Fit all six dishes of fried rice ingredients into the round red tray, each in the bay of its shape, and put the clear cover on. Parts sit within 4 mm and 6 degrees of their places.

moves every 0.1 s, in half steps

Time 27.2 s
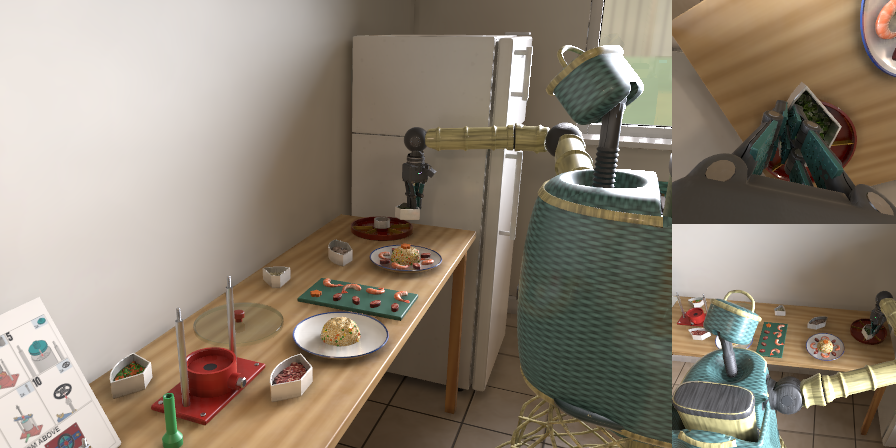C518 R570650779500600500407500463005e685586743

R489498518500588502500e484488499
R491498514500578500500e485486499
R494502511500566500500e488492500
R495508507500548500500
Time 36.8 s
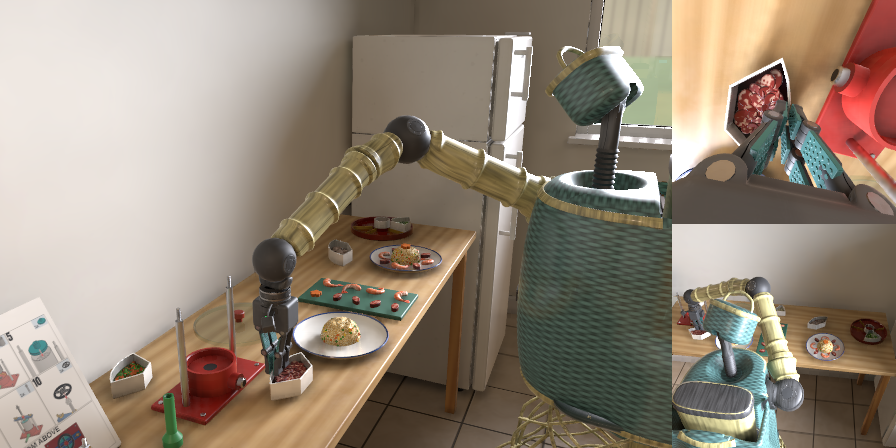C518 R470666532500600500408500539005e543564617

R503438505500498500500e513472512
R506422511500496500500e517464521
R509430525500494500500e518464531
R512448538500490498500e516472540
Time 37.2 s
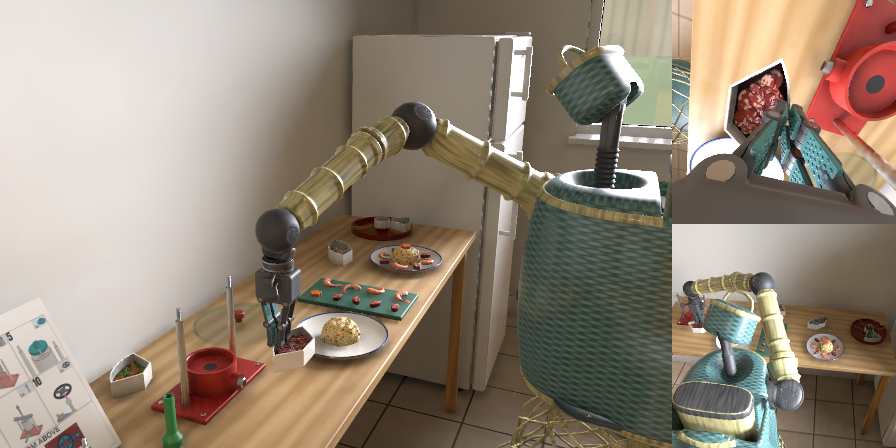C518 R472652536499600500406499535005e547556622

R517474554500486498500e515478554
R522492569500484498500e515482566
R527498584500480500500e519484582
R530498598500476500500e523486595
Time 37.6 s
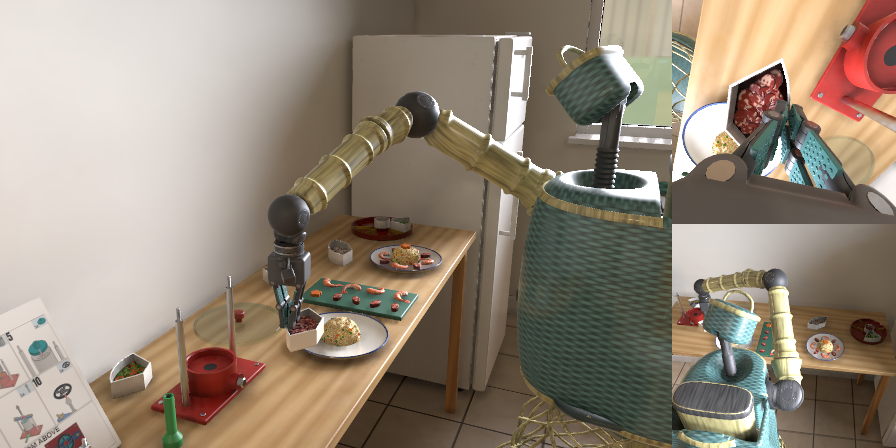C518 R477650553499600500402499522005e551551637

R537498615502472498500e532488608
R540498627502468498500e540492618
R544498638502466498500e548496629
R546498648502464498500e557502633
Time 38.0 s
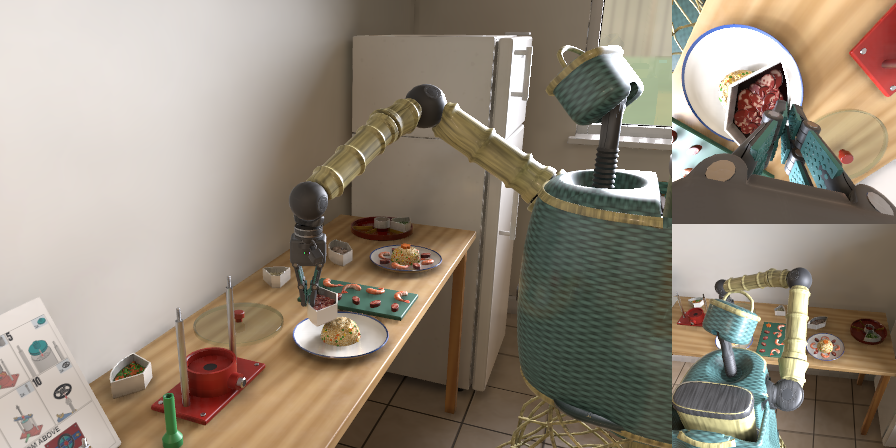C518 R486650582499600500400499497005e560549663

R547500650500462498500e565508632
R548500649500462498500e573512628
R549498651502462498500e578516623
R547498652504464497500e583522616
